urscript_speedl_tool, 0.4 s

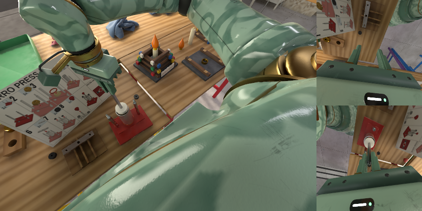R -151 295 213, 1 100 0, -93 0 36, 12. L -442 259 19, 1 100 -1, 64 -1 -77, 47. Base. Head -39 62. Camera 613, 0 88 47, 100 0 0

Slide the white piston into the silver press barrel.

speedl(in_tool([-0.002, 0.000, 0.031, 0.00, 0.00, 0.00]), a=5) # right
rq_move(255) # right
speedl(in_tool([0.000, 0.000, 0.000, 0.00, 0.00, 0.00]), a=5) # left
rq_move(147) # left
set_base([0.000, 0.000, 0.000])
set_head([0.00, 0.00])
